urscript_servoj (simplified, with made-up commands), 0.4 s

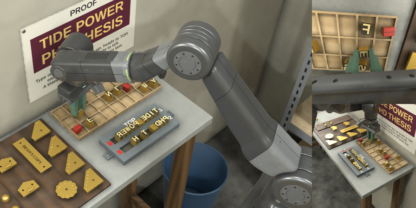R joints -16 54 56 0 71 17, 693 117 32, 0 0 -100, 1 100 0, 20. Torso joints 407. Camera -40 883 1149, 37 -60 -71, -80 -59 8
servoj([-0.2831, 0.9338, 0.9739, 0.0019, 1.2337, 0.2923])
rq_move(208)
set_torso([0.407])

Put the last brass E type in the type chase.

servoj([-0.2847, 0.9084, 0.9617, 0.0018, 1.2721, 0.2809])
rq_move(255)
